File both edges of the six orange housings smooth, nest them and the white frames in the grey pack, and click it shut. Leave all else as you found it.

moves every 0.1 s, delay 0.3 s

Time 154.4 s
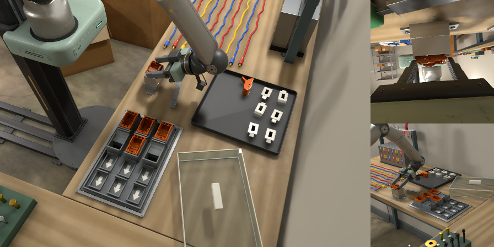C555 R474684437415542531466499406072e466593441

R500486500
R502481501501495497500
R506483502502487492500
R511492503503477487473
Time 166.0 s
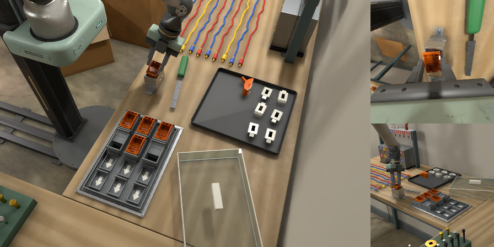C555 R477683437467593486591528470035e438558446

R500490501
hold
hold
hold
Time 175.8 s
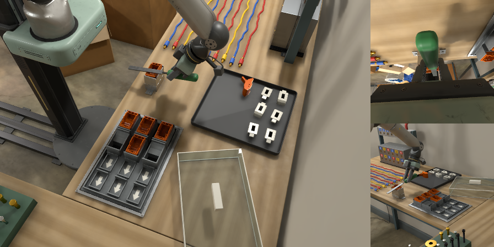C555 R489683428448583519466500406026e455576443

R524497494
R506500504499500497500
R488503514
R479504519499500497500
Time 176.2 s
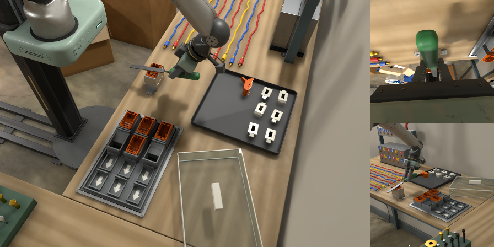C555 R494682428450584518466500406026e456577443

R481504518499500498500
R500500511499500498500
R521497504
R530498501499500498500
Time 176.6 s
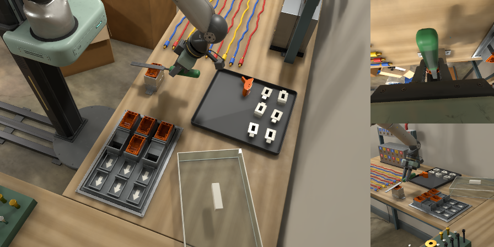C555 R491683433453586517466500406026e454573445

R526501501499500497500
R506502504499500497500
R485504507499500498500
R475504509499500497500
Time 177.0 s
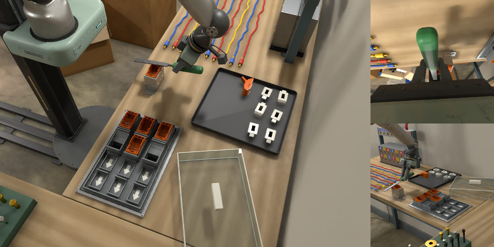C555 R497682436455588516466500406026e456574447

R477504508
R496501500499500498500
R516497492
R525496488500500498500
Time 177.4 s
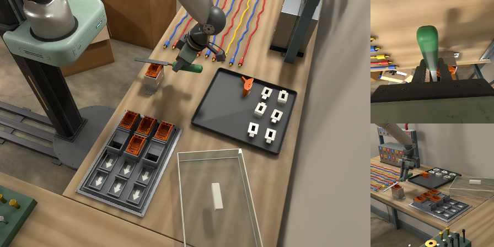C555 R493684439458590515466500406026e453571449

R522496489499500498500
R503498496
R483502504499499497500
R474503507499499497500
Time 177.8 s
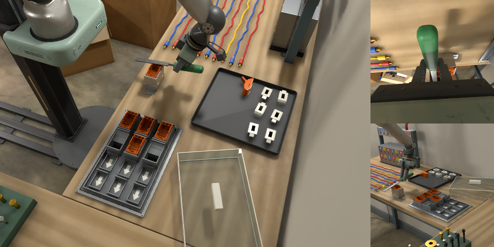C555 R497683437460590515466500406026e454572448

R477502506499499497500
R496500498499500498500
R515498490499500498500
R525497486499499498500
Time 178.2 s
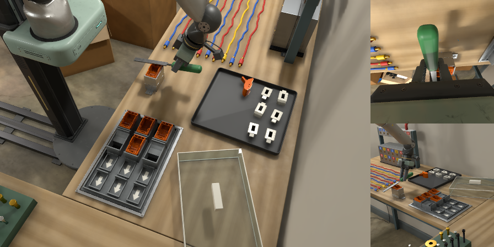C555 R493683437463592514465500406026e451568449

R525498487
R517504496501499504500
R509510505503500509500
R504508505503500507500
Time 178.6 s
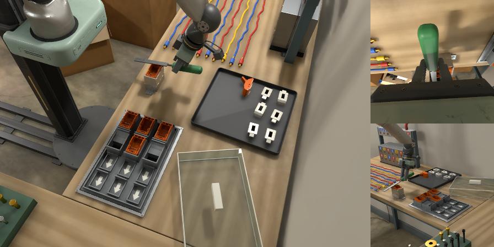C555 R496682435464593513465500406026e452569448

hold
hold
R500500501
hold
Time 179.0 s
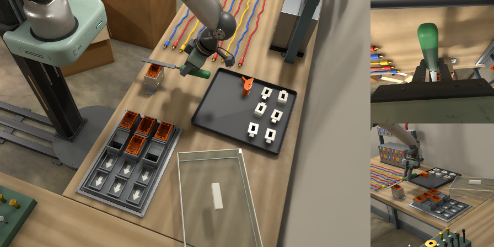C555 R501685435456589515466499406026e458578447

hold
R506509500502500504500
R509516501503500508500
R497512504
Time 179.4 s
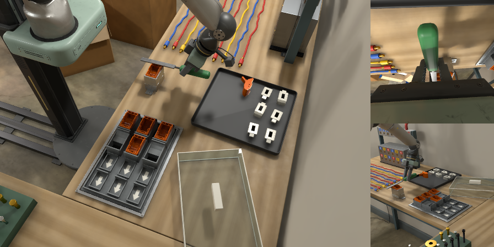C555 R501685435456589515466500406025e458578447

R482503508
R474498510499501497500
R478498508499500497500
R496500500499500497500
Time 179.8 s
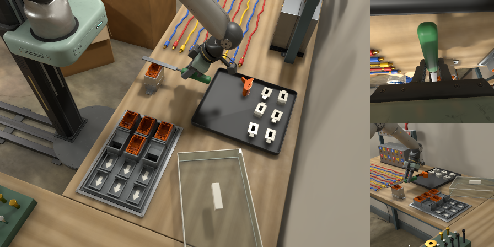C555 R501689436449584518466500406026e463585446

R516502493
R526504489499500498500
R523504490
R504501496499500497500
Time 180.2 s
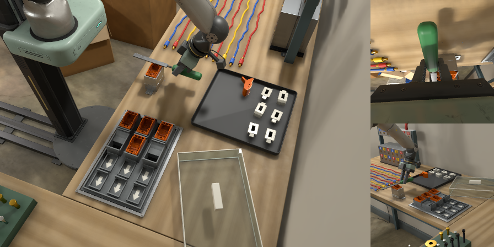C555 R497689437453586517466500406026e459579447

R484498503499500497500
R474495508499500497500
R477496507
R496498499499500499500
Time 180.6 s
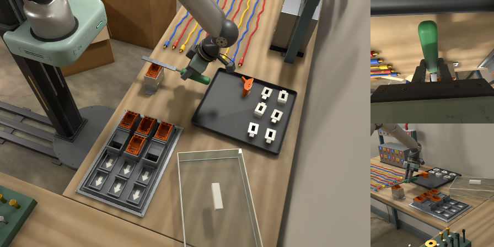C555 R501689435455588516465500406026e461582446

R516500491499500498500
R525502488
R522503488500499498500
R503501495499499498500
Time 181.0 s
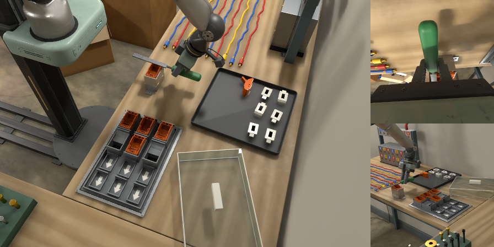C555 R497688435458589515465499406026e457576447

R482498503499500498500
R472497505499500497500
R475498501
R493500492500500499500
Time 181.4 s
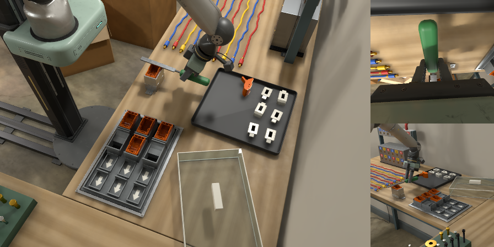C555 R500689433459590514466499406026e459579446

R513502484499500499500
R522503479499500498500
R519503479499500497500
R499503486499500497500
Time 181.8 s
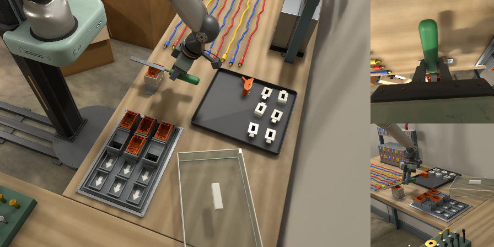C555 R494688431462591514466500406025e454572446

R479503494498500496500
R471500503498500496500
R477498507
R497500502499500499500
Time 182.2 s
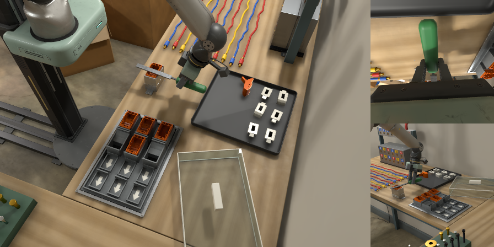C555 R495690424465593512466500406026e454574443

R517502494499500498500
R526504491
R524503493499500498500
R505501501499500497500
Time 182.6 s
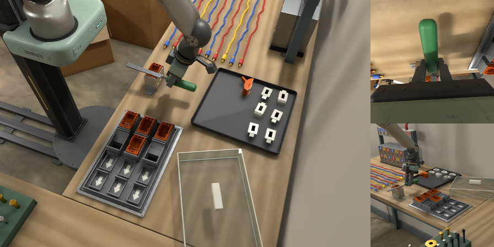C555 R492689425468594511466499406025e451570444

R485499508499500497500
R475498512499500497500
R478498511
R497499503499500498500e494495499
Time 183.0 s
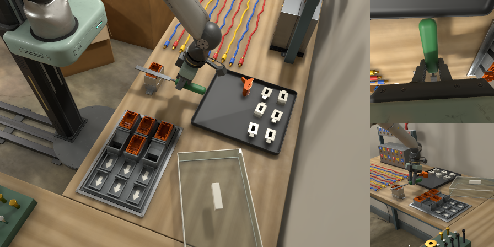C555 R497690424470595510466499406025e454574443

R518501495
R527502492500501498500
R524501494
R505499501499500497500
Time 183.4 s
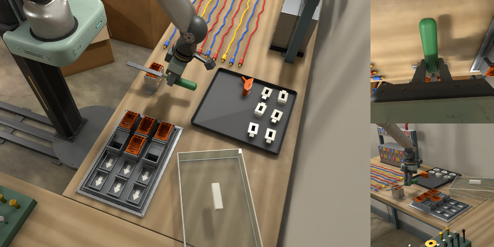C555 R492689426473596509466499406025e449568445

R486498508
R475496513499501497500
R478497512499501498500
R497500506499501498500
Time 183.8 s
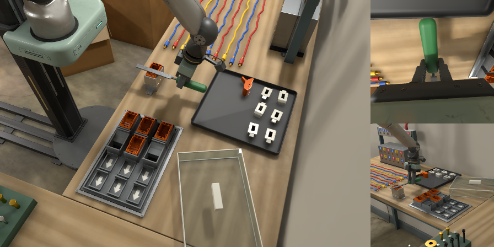C555 R498689425475596509467500406025e452571444

R516503499
R515503496
hold
R500501499499500498500
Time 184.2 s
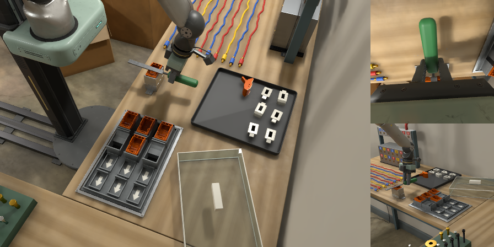C555 R493688429478597508466500406025e447566446

hold
hold
hold
hold
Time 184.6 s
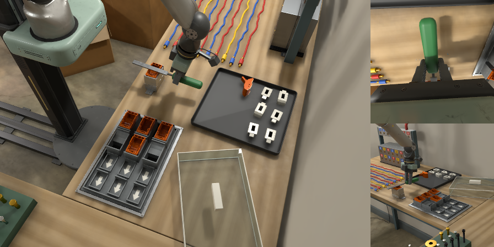C555 R496689428478597508465500406025e449567446

hold
hold
R500491500
R501483501500497499500
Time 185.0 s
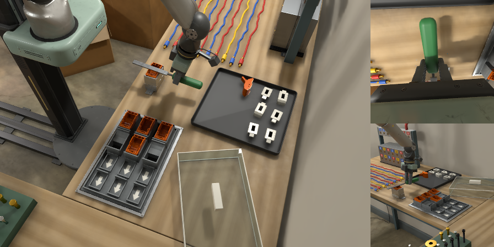C555 R496689428478597508465500406025e449567446

R503482505501487499500
R506488510501475498500
R508497515502466497500
R508504518502460497500
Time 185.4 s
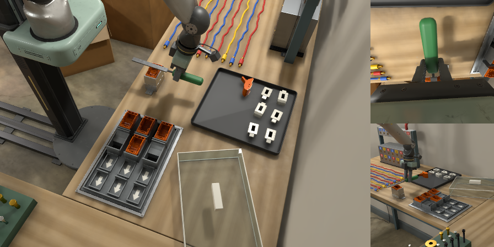C555 R496683429479598506474501403025e446565447

R507510518502457497500
R504512518501457497500
R502513517501457497500
R501514516501456497500
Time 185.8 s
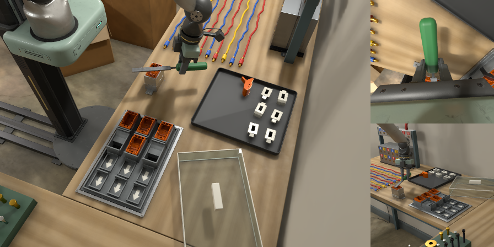C555 R499684435482598499524503403025e445564448

R499517513501458497500
R498519511500460497500
R498519509500467498500
R498518508500475499500
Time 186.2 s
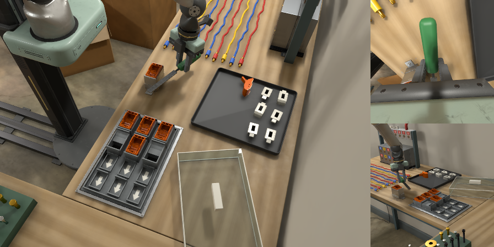C555 R500691443491599490584502446025e446564449

R498518504500486499500
R499517501
R500510500
R500503500500500500500
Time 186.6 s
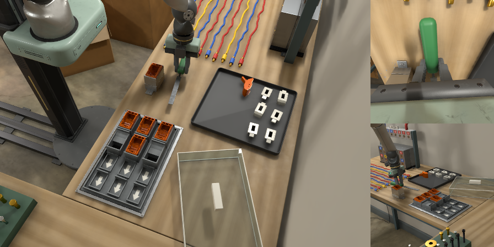C555 R499699446498599487598500481025e448566449

hold
hold
R500500499500500500513
hold
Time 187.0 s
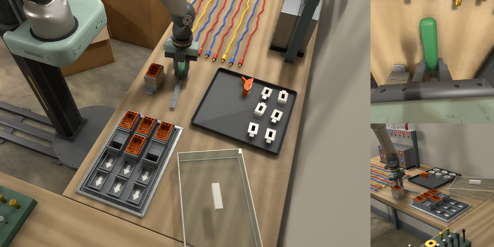C555 R499702446498599487599499483025e451568449

hold
hold
R500495500
R500487500
R498476500
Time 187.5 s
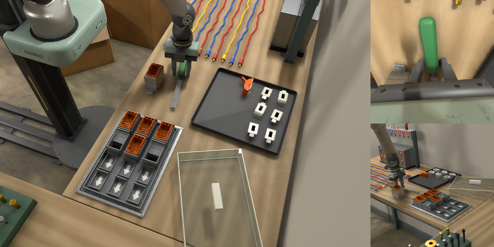C555 R499702446498599488599499483038e451568448

R495467499501501500500
R486463495502504499500
R473464490504506499500
R464473487506508499508
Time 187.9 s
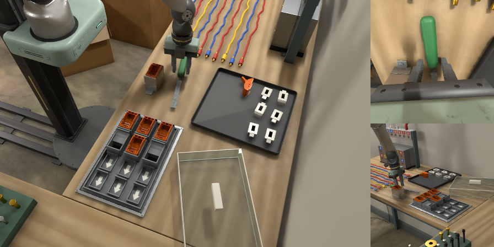C555 R498694446499599488599499483038e444562448

R460487485507509499500
R465498487506508499500
R475504491504506499500
R486508495
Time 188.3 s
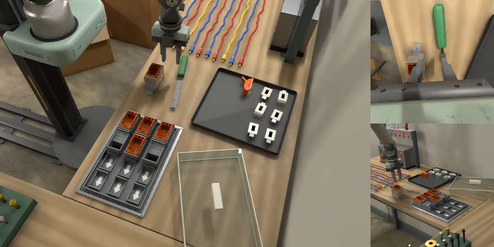C555 R488681442499600493597499474040e430554447

R495512498501501500500
R499513500
R500512500
R500509500
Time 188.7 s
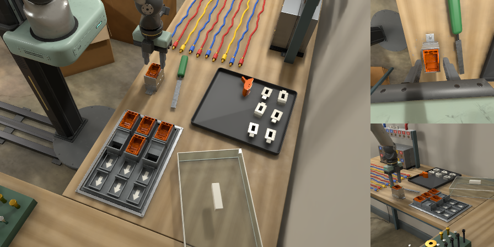C555 R477682438501600499594499466046e422551444

hold
hold
hold
R500500500500500500485
